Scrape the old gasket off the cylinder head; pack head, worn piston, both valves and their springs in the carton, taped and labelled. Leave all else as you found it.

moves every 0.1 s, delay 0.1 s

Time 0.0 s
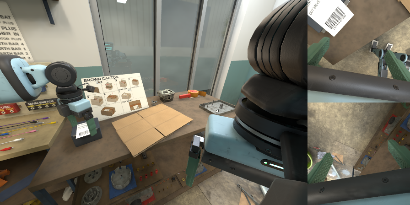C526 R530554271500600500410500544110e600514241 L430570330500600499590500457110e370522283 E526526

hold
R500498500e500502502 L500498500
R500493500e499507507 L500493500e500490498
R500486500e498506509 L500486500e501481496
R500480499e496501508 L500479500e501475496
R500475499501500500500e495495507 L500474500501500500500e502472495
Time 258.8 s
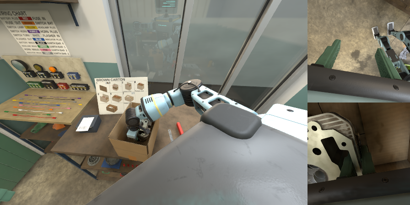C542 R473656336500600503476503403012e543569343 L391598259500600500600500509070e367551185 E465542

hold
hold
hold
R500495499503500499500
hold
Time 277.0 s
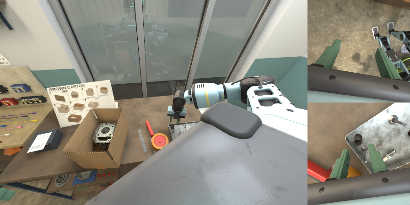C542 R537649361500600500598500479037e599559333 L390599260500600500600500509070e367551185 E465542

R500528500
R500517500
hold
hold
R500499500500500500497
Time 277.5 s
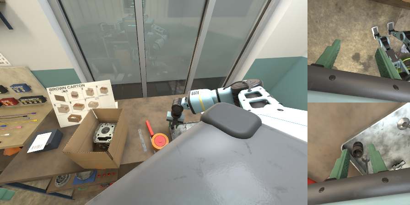C542 R536661361500600500598500479037e595563334 L390599260500600500600500509070e367551185 E465542

hold
R500500500
R500500500500500500497
hold
R500500500500500500497
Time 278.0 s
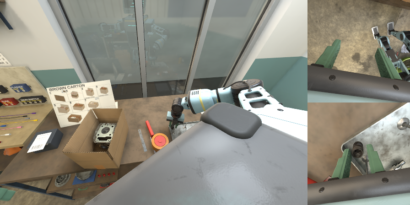C542 R536661361500600500598500479031e595563334 L390599260500600500600500509070e367551185 E465542

hold
R500500500500500500497
hold
R500500499500500500497
hold
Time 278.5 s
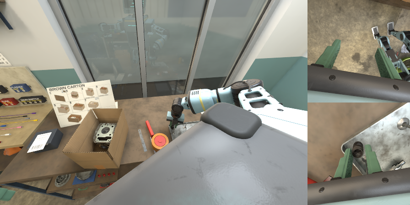C542 R536661361500600500598500479022e595563334 L390599260500600500600500509070e367551185 E465542

R500500500500500500497
hold
hold
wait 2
R500481500
R500461500500500500497
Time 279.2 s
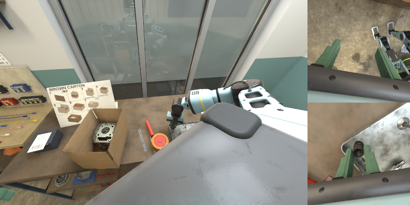C542 R537660361500600500598500479021e595563334 L390599260500600500600500509070e367551185 E465542

R501447500
R501442499
R500437500
R500437500e512481493
R497438499
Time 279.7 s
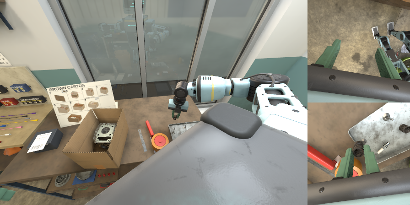C542 R536630361500600501598500479021e603555330 L390599260500600500600500509070e367551185 E465542

R493442497
R485450493
R476460490499499499500
R465471486499498499500
R456481482499497499500
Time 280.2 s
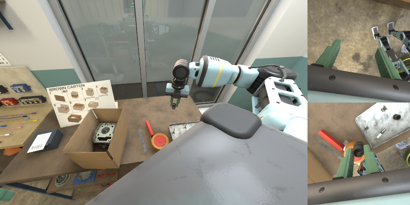C542 R528603358500600500598500480021e602548331 L390598260500600500600500509070e367551185 E465542

R448490479499497498500e456491524
R443496476499497498500e448492524
R439499475500497499500e443494521
R439501475500497499500e440497517
R439499475500497499500e438497513
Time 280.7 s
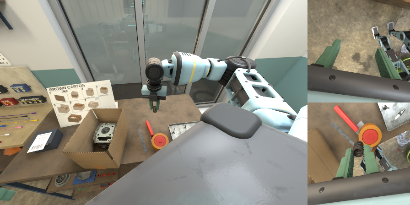C542 R499599346503600500599497486021e577544343 L390599260500600500600500509070e367551185 E465542

R440500474499497499500e436498508
R440499475499497499500e436498502
R440498476500497499500e436497496
R440500475500497499500e436498490
R440501475500497499500e437500485
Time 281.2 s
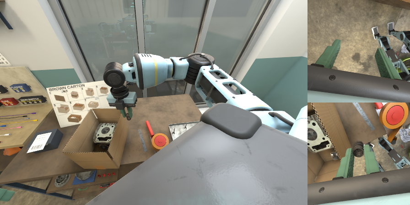C542 R466598332507600500599493491021e542542346 L391598260500600500600500509070e367551185 E465542

R440499475500497500500e438500479
R441501475499497500500e440502474
R448508479500497500500e448505473
R459520483500498499500e458511475
R477538490500499500500e476520485
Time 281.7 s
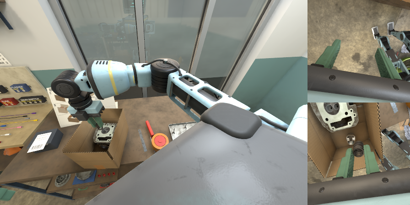C542 R436601319509600500600491497021e509543334 L390599260500600500600500509070e367551185 E465542

R493553497e493528495
R504563501e501534499
R506565502e502535499
R506566501e501535496
R506566500e500535493
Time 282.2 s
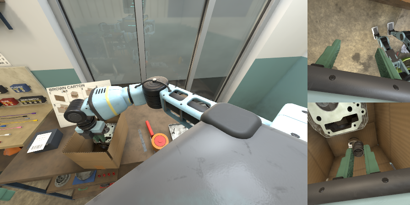C542 R433631317509600499600491497021e503558329 L390599260500600500600500509070e367551185 E465542

R505556501e499530491
R505548500e498526490
R503535500e498519492
R502522500
R501511500
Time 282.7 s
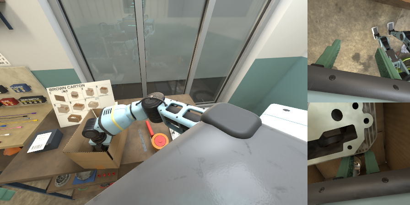C542 R435657318509600499600491498021e502573324 L390599260500600500600500509070e367551185 E465542

hold
hold
hold
R500500500500500500510
hold
hold
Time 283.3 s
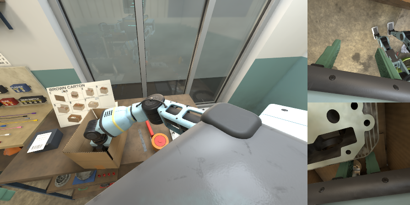C542 R436659317508600499600492498029e503575324 L390599260500600500600500509070e367551185 E465542

hold
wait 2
R499489500
R497471500
R496456501
R496448500
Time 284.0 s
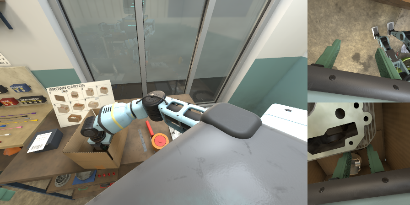C542 R435650317508600500600492498031e503572325 L390598260500600500600500509070e367551185 E465542

R495442500e499467509
R495437500e498464507
R496435500e499465505
R498437500e500467503
R511450504e511473509
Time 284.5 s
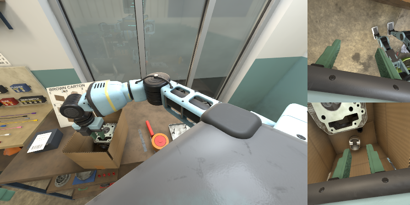C542 R433617318508600500600492497031e504555330 L391598260500600500600500509070e367551185 E465542

R533470509e530483520
R551487514e547492528
R560496517e556496528
R564501517e561498524
R566501517500500499500
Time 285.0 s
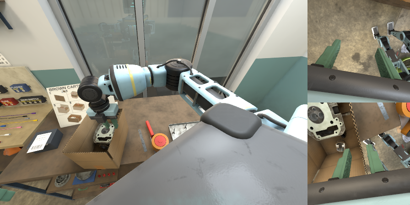C542 R455606324508600500600492497031e522546340 L391598259500600500600500509070e367551185 E465542

R566501517
R566501518
R565502518e567499501
R565502517e568498495
R565501517e568500489
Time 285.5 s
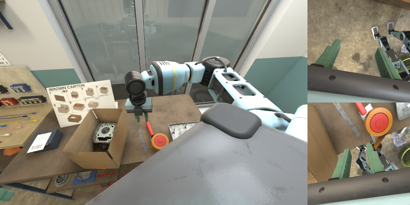C542 R490606333508600500600492497031e558546346 L391598260500600500600500509070e367551185 E465542

R566502517500500499500e567503483
R565501517e566503477
R565501518e563503471
R565501518501500500500e560503465
R564500517
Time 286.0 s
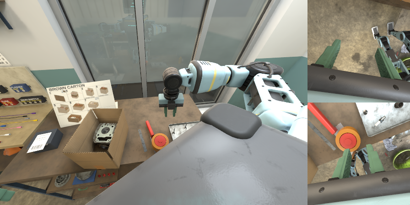C542 R526606342508600499600492497031e595546336 L391598260500600500600500509070e367551185 E465542

R565500517
R565501517
R562503516500500499500
R558507515
R547518511500506500509
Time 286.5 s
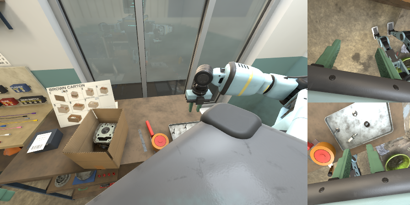C542 R560607351508600499600492497031e620549313 L391598260500600500600500509070e367551185 E465542

R529533505498516503500
R514549500496524506500
R502559496496527507500e499505502
R496565495497522506500
R495566495499511503500
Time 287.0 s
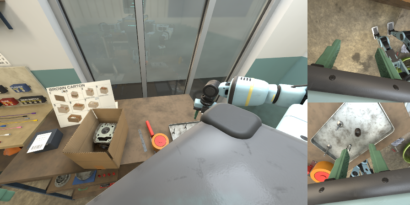C542 R571631352498600492593499463040e626550305 L391598259500600500600500509070e367551185 E465542

R497551495
R498524497
R499505500
R499500500
hold
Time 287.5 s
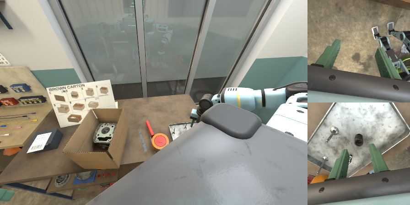C542 R570648350496600492591500458040e622552312 L391598259500600500600500509070e367551185 E465542

hold
hold
R499500500
hold
R499500500
hold
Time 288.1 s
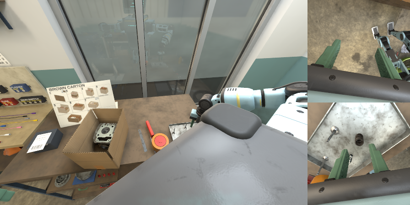C542 R570648350496600492591500458040e621552312 L391598259500600500600500509070e367551185 E465542

hold
R500514499
R500528498
R499532498
R499528498
R499517499
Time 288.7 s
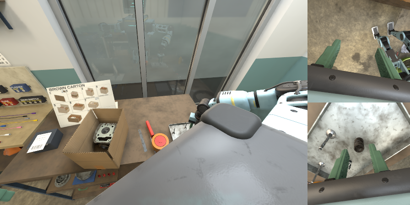C542 R570657349497600492591500458040e618553316 L391598259500600500600500509070e367551185 E465542

hold
hold
R501500500500500500497
R500500500
R500500500500500500497
